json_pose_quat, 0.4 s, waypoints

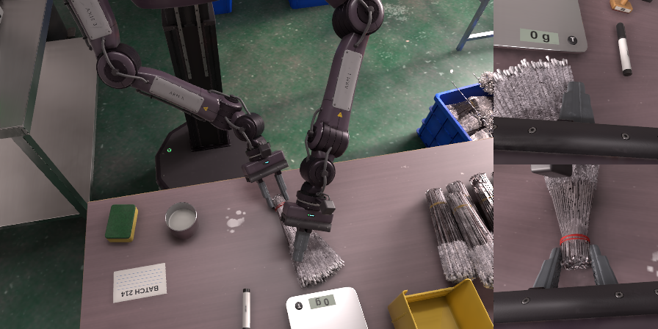R 499 165 22, 76 23 -61, 29 -96 0, 35. L 668 177 50, 71 -34 -62, -21 -94 27, 0. Camera 952 25 931, -54 7 -84, 17 99 -2
{"right": {"position": [0.499, 0.165, 0.022], "rotation": [0.063, -0.886, -0.132, -0.439], "gripper": 0.035}, "left": {"position": [0.668, 0.177, 0.050], "rotation": [0.169, 0.899, -0.040, 0.402], "gripper": 0.000}}

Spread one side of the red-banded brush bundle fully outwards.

{"right": {"position": [0.500, 0.165, 0.021], "rotation": [0.063, -0.887, -0.132, -0.439], "gripper": 0.000}, "left": {"position": [0.664, 0.143, 0.046], "rotation": [0.189, 0.897, -0.092, 0.388]}}
